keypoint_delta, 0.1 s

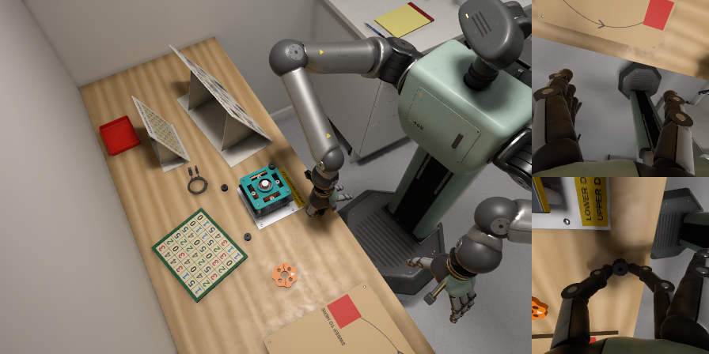R 141 1182 576, 4 100 3, 83 -5 55, 21, tips 0 -20 146, 23 101 131, 0 19 148, -23 104 128. L 367 946 255, 0 100 0, -60 0 80, 126, tips 0 76 145, 23 -74 147, 0 -74 147, -23 -74 147. Base. Camera 1222, -3 86 51, 100 4 0

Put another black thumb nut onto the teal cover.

R500463501516498501477500498t500503499i500502498m500495499r500500500 L500500500 B500500500
